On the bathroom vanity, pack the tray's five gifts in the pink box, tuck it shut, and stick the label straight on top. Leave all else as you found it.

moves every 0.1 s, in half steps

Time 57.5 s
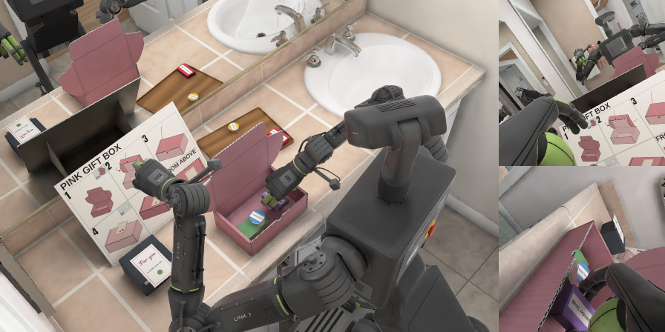C551 R501825482470591527429497430041t515518624i523574625m506574625r490542556l478541551e587783538 L427752447472587539570547446049t515485624i523421625m506421625r490460566l479461560e453781367

R504546498
R502534500
R502518500
hold
hold
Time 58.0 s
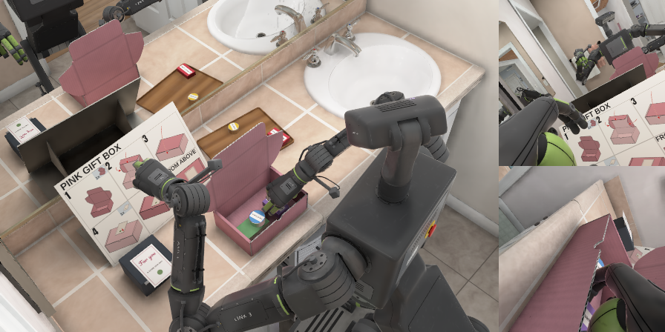C551 R501833482469591527429497430041t515518624i523573625m506574625r490542556l478541551e589787536 L427752447472587540570547446049t515485624i523421625m506421625r490460566l479461560e453781367

hold
Rt501513498i500494499m500494499
R502500500t500501500i500499500m500499500
R502498500t500498500i500502500m500502500
R502490500t500496500i500504500m500504500
R502468498t500492500i500509500m500509500r500499502l500499501
R500440498t500490500i500511500m500511500r500500504l500499504
R500416502500496500500t500493500m500508500r500499503l500499503
